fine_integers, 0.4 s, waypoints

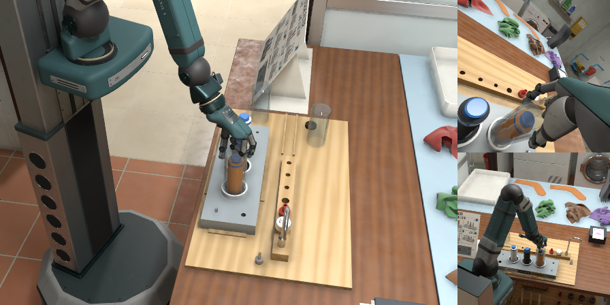R 514 -56 178, 0 0 -100, 99 -15 0, 21, tips -7 24 124, 37 74 125, 6 45 69. Base. Camera 923 -1009 1096, -31 68 -66, 90 43 3
51371,-5620,17775,-23833,-20461,69,2106,-701,2352,12410,3674,7449,12535,631,4468,6936,0,0,0

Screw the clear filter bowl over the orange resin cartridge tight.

51399,-5653,17819,-23899,-20348,-43,1212,1285,3395,12257,2336,6273,12264,634,4468,6859,1,1,10
